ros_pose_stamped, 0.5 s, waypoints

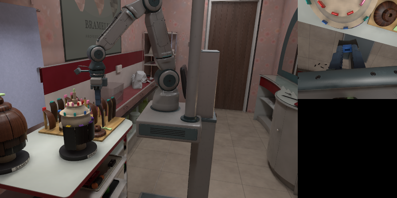R 352 216 1058, 0 0 -100, 30 -96 0, 18. Base. Camera -76 1142 1355, 19 -94 -27, -98 -20 2
pose: {position: {x: 0.3525, y: 0.2157, z: 1.0584}, orientation: {x: 0.989, y: 0.149, z: 0.002, w: 0.000}}
gripper: {position: 0.0182}
base: {forward: 0.0000, left: 0.0000, turn_left: 0.000}

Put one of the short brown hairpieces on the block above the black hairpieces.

pose: {position: {x: 0.3803, y: 0.2245, z: 1.0567}, orientation: {x: 0.988, y: 0.153, z: 0.002, w: 0.000}}
gripper: {position: 0.0123}
base: {forward: 0.0002, left: 0.0000, turn_left: 0.000}
